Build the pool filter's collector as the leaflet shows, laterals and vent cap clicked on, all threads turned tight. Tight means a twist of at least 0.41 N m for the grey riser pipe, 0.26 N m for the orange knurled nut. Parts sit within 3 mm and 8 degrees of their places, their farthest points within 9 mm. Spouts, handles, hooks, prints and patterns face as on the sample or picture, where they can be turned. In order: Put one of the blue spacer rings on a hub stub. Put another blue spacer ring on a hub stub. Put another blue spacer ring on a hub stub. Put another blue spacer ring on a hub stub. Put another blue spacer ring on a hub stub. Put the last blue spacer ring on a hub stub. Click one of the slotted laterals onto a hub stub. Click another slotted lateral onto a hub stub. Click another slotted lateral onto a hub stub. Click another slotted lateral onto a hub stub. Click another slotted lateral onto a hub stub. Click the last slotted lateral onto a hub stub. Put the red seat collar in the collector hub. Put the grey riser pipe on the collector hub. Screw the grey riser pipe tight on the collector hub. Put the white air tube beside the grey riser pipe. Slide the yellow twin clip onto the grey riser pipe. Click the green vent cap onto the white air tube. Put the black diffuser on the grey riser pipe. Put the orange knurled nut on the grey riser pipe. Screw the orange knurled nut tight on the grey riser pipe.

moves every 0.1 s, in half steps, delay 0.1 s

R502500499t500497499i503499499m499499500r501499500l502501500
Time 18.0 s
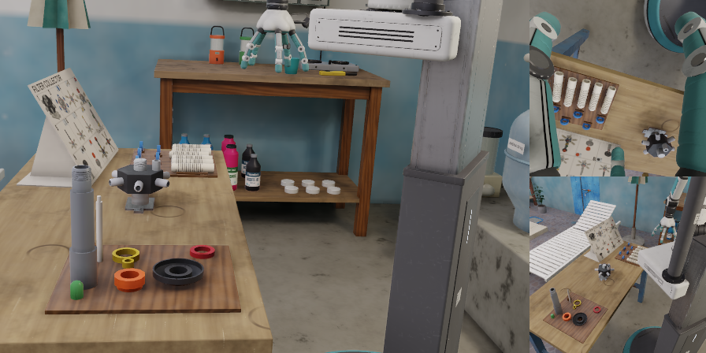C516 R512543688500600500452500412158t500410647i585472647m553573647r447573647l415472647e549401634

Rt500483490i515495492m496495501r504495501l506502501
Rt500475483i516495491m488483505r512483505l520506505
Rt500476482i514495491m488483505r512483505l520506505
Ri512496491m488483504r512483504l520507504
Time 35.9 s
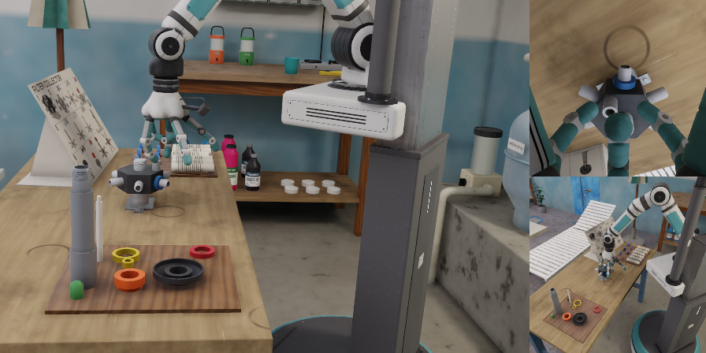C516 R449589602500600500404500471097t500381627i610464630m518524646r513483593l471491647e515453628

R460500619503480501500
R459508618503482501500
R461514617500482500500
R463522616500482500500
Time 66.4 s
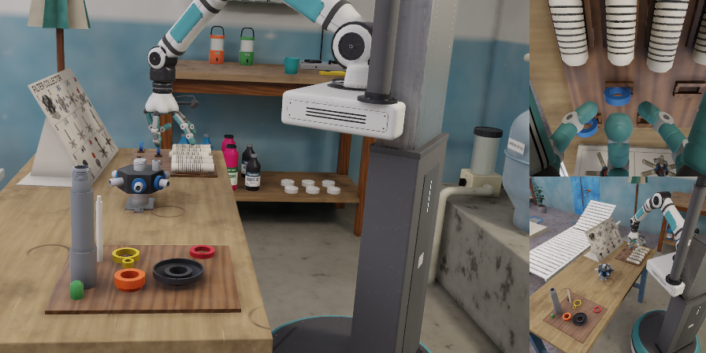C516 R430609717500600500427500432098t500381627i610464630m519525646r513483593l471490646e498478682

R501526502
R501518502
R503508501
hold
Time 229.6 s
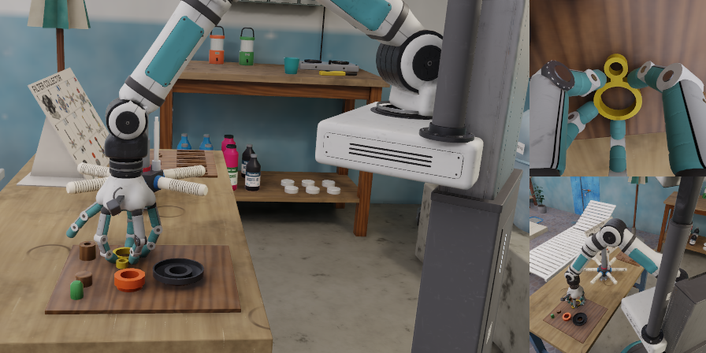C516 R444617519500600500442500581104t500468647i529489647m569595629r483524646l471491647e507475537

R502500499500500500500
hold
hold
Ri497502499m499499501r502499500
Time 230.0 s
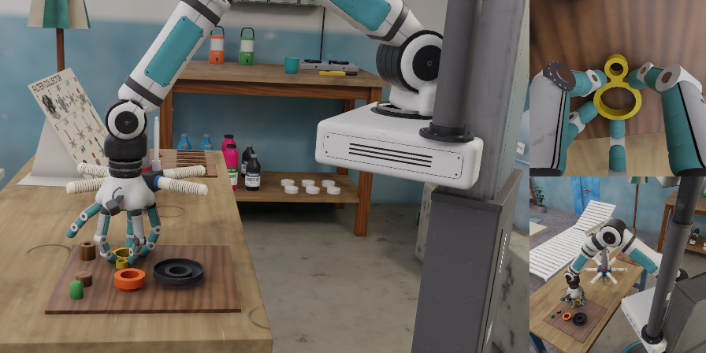C516 R444617519500600500442500581104t500468647i529490647m569595629r482524647l471491647e507475536

Ri496504499m492490510r503499500
Rt500504499i494505498m490486512r504498499
R503500501t500505498i492505496m489485512r505496498
Ri489505495m489484510r506495497
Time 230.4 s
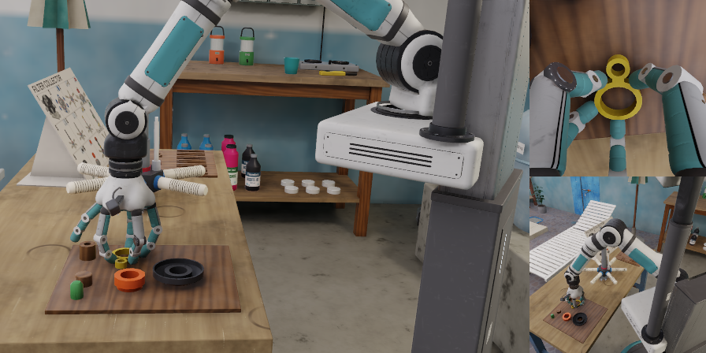C516 R444617518500600500442500581096t500469647i530491648m562586638r482525647l471491647e507475536

Ri487504494m489484509r508493496
Ri485503493m488484507r509491495
Ri484502493m488483506r510490494
Rt500502499i482501493m488483505r511488493
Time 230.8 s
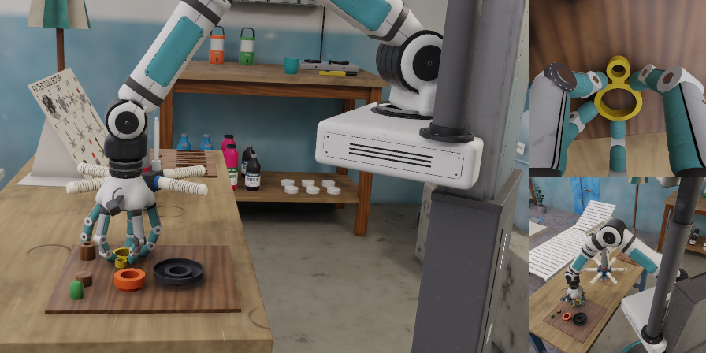C516 R444617518500600500442500581080t500470646i529492647m549567648r482525647l471491647e507475536

Ri482500493m488483503r512487492
Rm488483502r511486492
hold
Rt500502500i498503500m500500498r500499501
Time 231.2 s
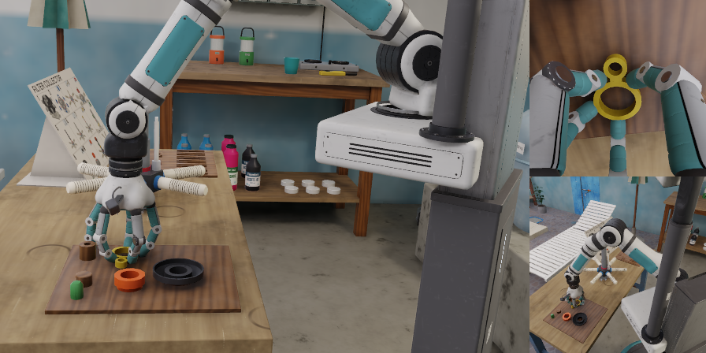C516 R444616519499600500442499581070t500468647i528489647m540555651r483524646l471491648e507474536

Rt500503500i497506499m488483500
Rt500505499i496508498m488483500r501498501
Rt500506499i493507497m488484500r503495499
Rt500505498i490505495m495493499r506493497
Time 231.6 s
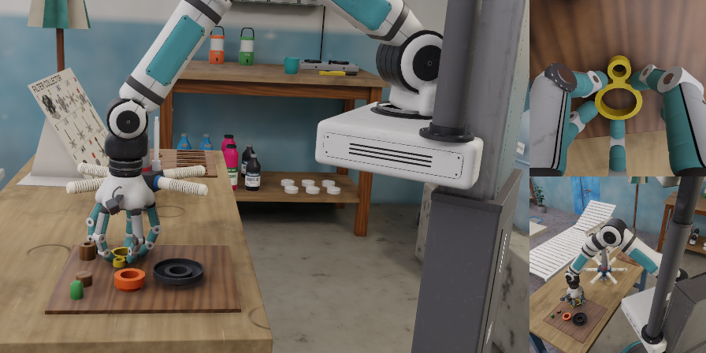C516 R444616519498600500442499581064t500470647i530493647m534546651r481526648l471491648e507474536

Rt500503499i488501495m501502500r508490495l503499499
Rt500501498i486498494m504506500r510490494l503498499
Rt500499499i485495495m504506501r511489494l503497500
hold
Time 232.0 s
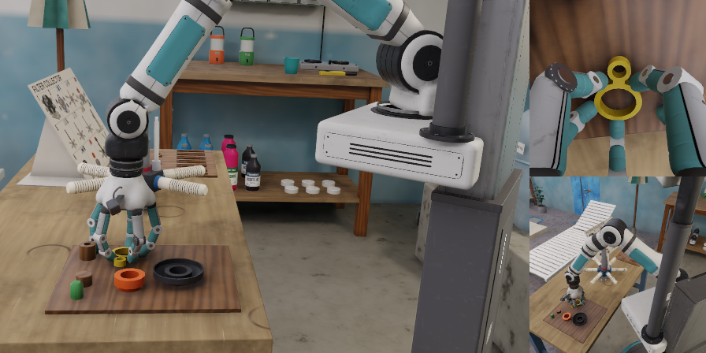C516 R444616518499600500442499581062t500470647i529492647m532545650r481525648l471490648e507474536

hold
Rt500501500i500502500m494492497r501499500l503503499
Rt500501500m492489496
Ri499503499m490486496
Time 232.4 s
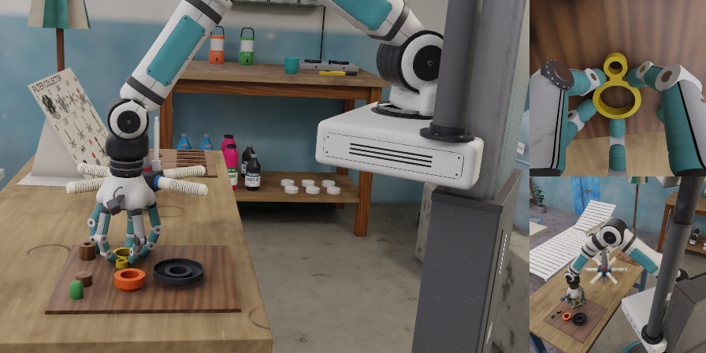C516 R444616518499600500442499581061t500467647i530489648m531543649r482523648l471489648e507474536

Rm491488498l502502499
Rm493490500
Rm493490500
Rt500507497i489504495m496494497r507490495l511504495
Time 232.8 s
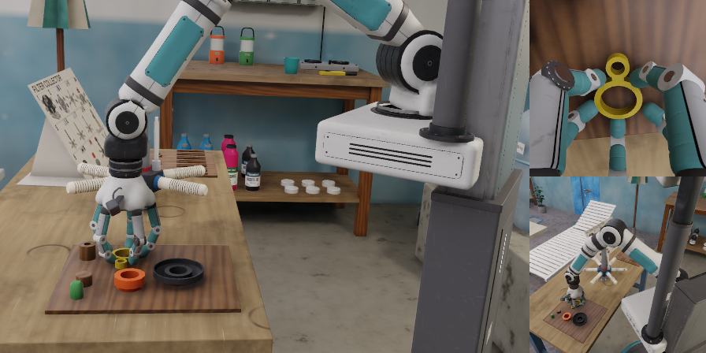C516 R444617519500600500442500581049t500467647i531490647m521528647r482524648l472490647e507475536

Rt500520491i472509486m487483489r517477485l527510485
R503496501t500529484i461513474m481474479r524466472l539513473
R503478501i461512474l537512474
R501454506500496500500t500525486i461511475m481475481r523468474l535511475
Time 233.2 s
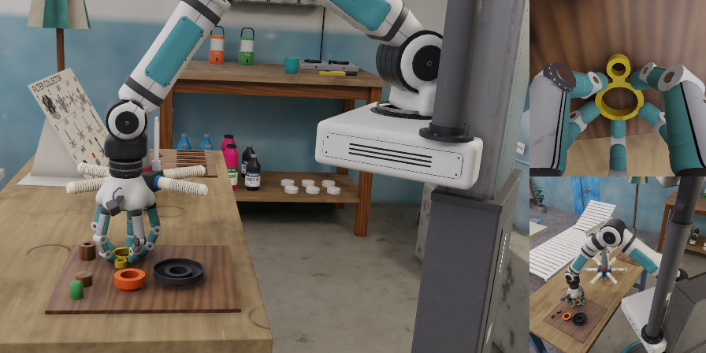C516 R444616519500600500442500581042t500471645i530491646m518524645r484523646l475492646e507475536

R501432527500482500500t500524487i463510477m482476483r522469476l534511477
R499416548500468500500m482477483r522470476
R496406564500460500500t500523488i463510478
R494402569500454500500i464510478m482477484l533511478
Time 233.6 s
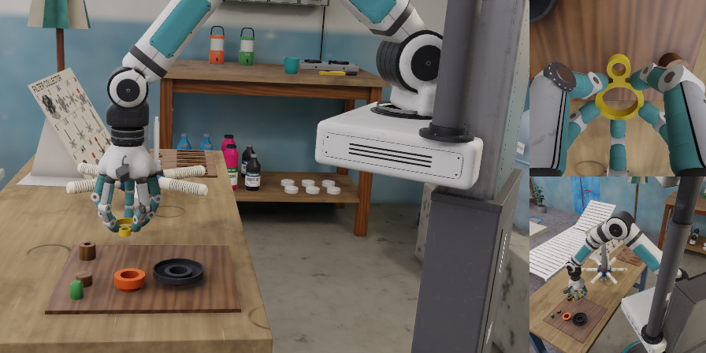C516 R444601526500600500429500570042t500471645i530491646m518525645r484523646l475492646e512466541

R493400572500452500500
R494400574502452499500
R494400574502452499500
R493400572500452500500
